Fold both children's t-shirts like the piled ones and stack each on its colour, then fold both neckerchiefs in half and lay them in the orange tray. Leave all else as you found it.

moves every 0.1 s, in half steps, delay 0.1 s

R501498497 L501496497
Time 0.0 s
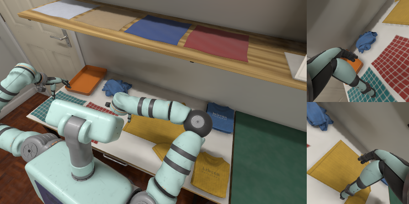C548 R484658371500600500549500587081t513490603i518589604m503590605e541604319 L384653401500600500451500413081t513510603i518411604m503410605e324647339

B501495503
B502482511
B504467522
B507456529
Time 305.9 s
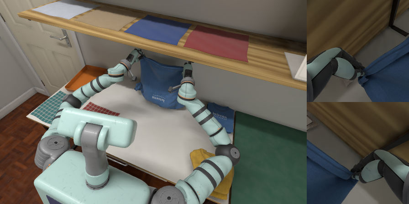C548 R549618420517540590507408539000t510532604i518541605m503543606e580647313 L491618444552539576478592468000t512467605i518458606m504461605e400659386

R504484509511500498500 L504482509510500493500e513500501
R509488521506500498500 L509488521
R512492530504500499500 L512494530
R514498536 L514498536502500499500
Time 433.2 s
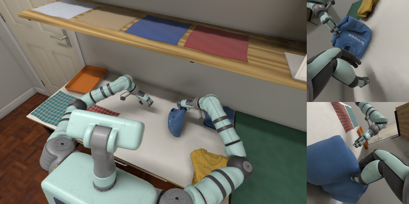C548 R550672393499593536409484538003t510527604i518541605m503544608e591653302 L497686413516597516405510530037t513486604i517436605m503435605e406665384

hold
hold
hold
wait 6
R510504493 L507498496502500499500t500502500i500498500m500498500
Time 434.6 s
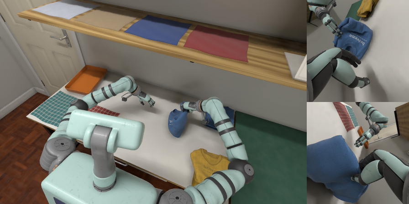C548 R555675391498593536409483538003t510527604i518541605m503544608e592655299 L500687412517597519406510532041t513488604i517434605m503434605e408666384

R523512487501500502500 L513500491503502498500
R523512487501500502500 L513500491503502498500
R521514489501498502500 L513500491
R517516489499500503500 L514500493503502501500
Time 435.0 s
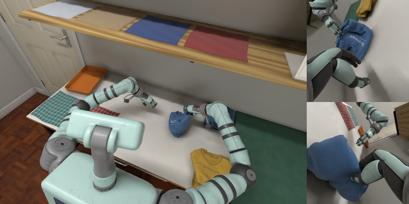C548 R560679389497593537409482538003t510528604i518541605m503544608e594657296 L503687410518596520406510533041t513488604i517434605m503434605e410667384

R515516490501500502500 L514500493
R513516491501500502500 L512498492502502499500
R513516491 L512498492502502499500
R512516492501500502500 L513498494502502499500
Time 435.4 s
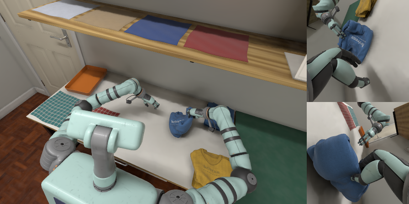C548 R564684387495593537410480538003t510528604i518541605m503544608e594660293 L507688409518596522407510535041t513488604i517434605m503434605e413667384

R512516492 L513498494502502499500
R514516493501500502500 L512500492503502501500
R514516493 L512500492
R513516491501500502500 L514498493502502499500
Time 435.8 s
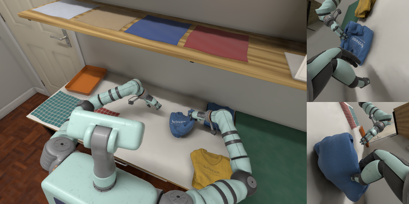C548 R567687386494592538410478538003t510528604i518541605m503544608e595662291 L510689408518596523407509537041t513488604i517434605m503434605e415667384

R512516492 L514498493503502498500
R510518493 L513500491
R507518493 L516500492502500499500
R507520493501500502500 L518500491502500499500
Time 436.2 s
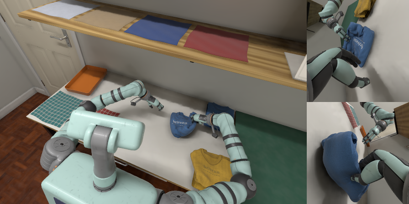C548 R570692384493592538410478538003t510528604i518541605m503544608e595665289 L514689407519595524408509538041t513488604i517434605m503434605e418668384

R508520495 L520500490503500498500
R508520495e498508501 L520498490
R508520495e498506501 L518498491501500497500
R508520495501500502500 L518500491
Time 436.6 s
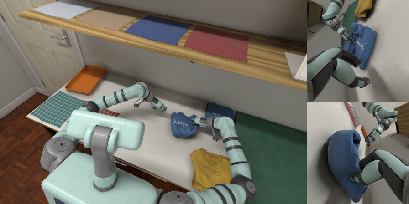C548 R572697383492592539410477537003t510528604i518541605m503544608e595667288 L519690405520595525408510538041t513488604i517434605m503434605e422668384

R507516493 L518500491502500499500
R504510495
L501496497502500499500
Ri496473483
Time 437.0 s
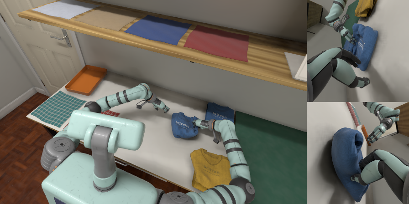C548 R574701383491592539411475537003t509528604i518541605m503544608e594669287 L522690404521594526408510538041t513488604i517434605m503434605e425669383

hold
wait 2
R496496498 L497498499
R496496501 L496498501
R496496501
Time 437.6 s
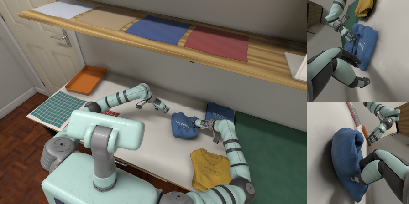C548 R574701383491592539411476537003t510528604i518541605m503544608e594669287 L522690404521594526408510538041t513488604i517434605m503434605e424669383

hold
hold
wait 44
R499502498501500502500
R499508498501500504500
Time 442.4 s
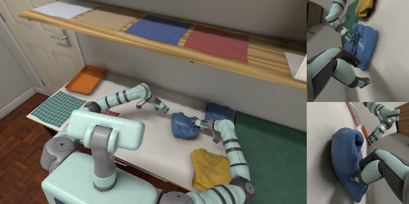C548 R574701383491592539411475537003t510528604i518541605m503544608e594669287 L522690404521594526408510538041t513488604i517434605m503434605e424669383

R499508498501500504500
R501508497502500503500
R501510497502500503500
R499510498502500503500
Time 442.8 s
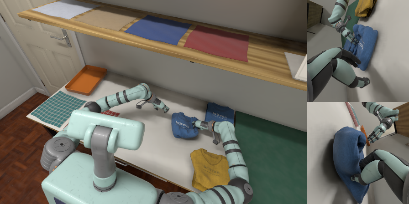C548 R574704383488591540411472537003t509528604i518541605m503544608e594672287 L522690404521594526408510538041t513488604i517434605m503434605e424669383

hold
hold
hold
R501498497t509541477
R502496496t507533484i497481489m502487491
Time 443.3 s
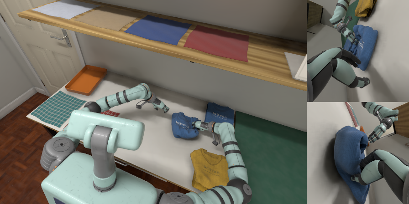C548 R574705383487590541412471537003t509528604i518541605m503544608e593673286 L522690404521594526408510538041t513488604i517434605m503434605e424669383

R504496495t504511497i500504500m500507499
Rt503488501i500519501m501519498
R502496496t503482500i499522499m502520498
R503496498t503480500i499522498m502517497
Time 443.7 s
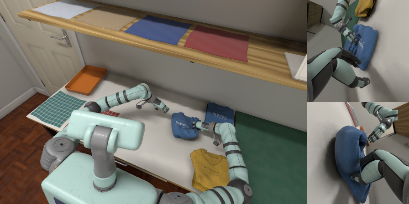C548 R575705382487590541412471537009t511529604i518549606m502552607e593673286 L522690404521594526408510538041t513488604i517434605m503434605e424669383

R503496498t501490500i499510499m501508499
R502494496t500498500i500503500m501502500
R502494496
R502494496i500499500m500499500
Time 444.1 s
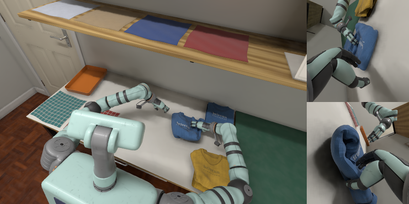C548 R576705382487590541412471537044t513511605i517568605m504567605e594673286 L522690404521594526408510538041t513488604i517434605m503434605e424669383

R502494496i500499500
R502496496
R504496495
R508494495
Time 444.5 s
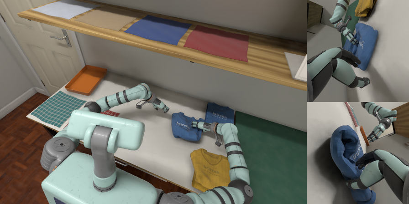C548 R578705381487590541412471537042t513512605i517566605m504566605e594672285 L522690404521594526408510538041t513488604i517434605m503434605e424669383

R508494495
R508494495
R508494495
R507494493
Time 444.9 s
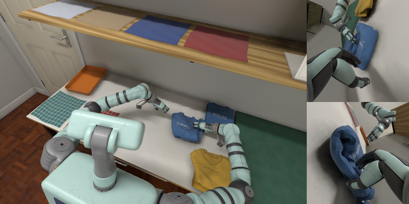C548 R580704381487590541412471537042t513512605i517566605m504566605e594672285 L522690404521594526408510538041t513488604i517434605m503434605e424669383

R506484494498500497500
R504472495497500492500
R502468496496500491500
R502468496496500491500
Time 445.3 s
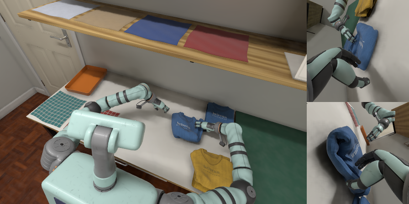C548 R582701380490591540411474537042t513512605i517566605m504566605e595670284 L522690404521594526408510538041t513488604i517434605m503434605e424669383

R501468497496500491500
R503468498496500491500
R503468498496500491500
R501470497496500491500
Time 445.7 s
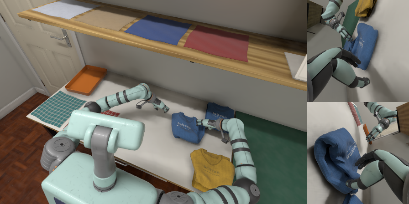C548 R583695379496593537409481538042t513512605i517566605m504566605e596664285 L522690404521594526408510538041t513488604i517434605m503434605e424669383

R501480497
hold
hold
hold
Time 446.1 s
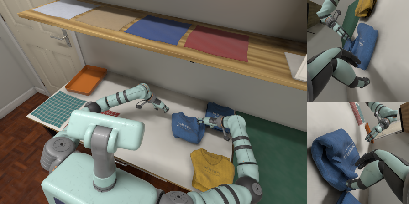C548 R584691379500594535409486538042t513512605i517566605m504566605e597662285 L522690404521594526408510538041t513488604i517434605m503434605e424669383

hold
R496496498
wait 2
R497498502499500498500t500503500i500497500m500498500 L516496480498498501500t500497500i500502500m500503500
R494500506498500497500t500505500i500495500m500495500 L533496462495494503500t500494500i500503500m500502500
R494500506498500494500t500505500 L538496456494492506500t501481497i500511499m500506499
